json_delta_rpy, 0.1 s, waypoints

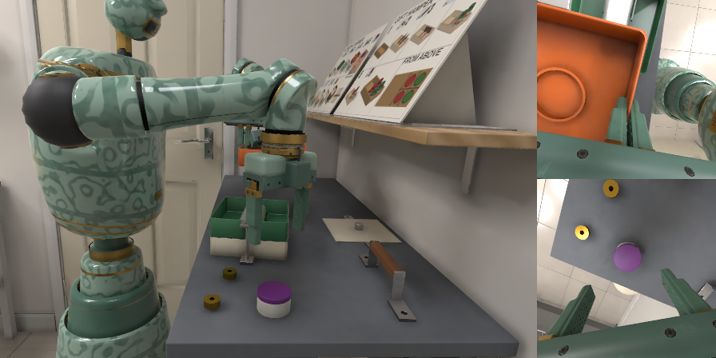R 510 -430 144, -1 0 -100, 71 70 -1, 86. L 404 -35 206, -1 -22 -98, -100 2 1, 3. Base. Camera 511 -920 335, -4 97 -22, 100 5 4

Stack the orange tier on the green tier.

{"right": {"position": {"x": -0.7, "y": 3.1, "z": -61.8}, "rotation": {"roll": -0.1, "pitch": -0.3, "yaw": -1.3}}, "left": {"position": {"x": -19.0, "y": -78.9, "z": 0.3}, "rotation": {"roll": -0.5, "pitch": -0.3, "yaw": 0.7}, "grip": 0.00}, "base": {"forward": 0.1, "left": 0.0, "turn_left": 0.0}}
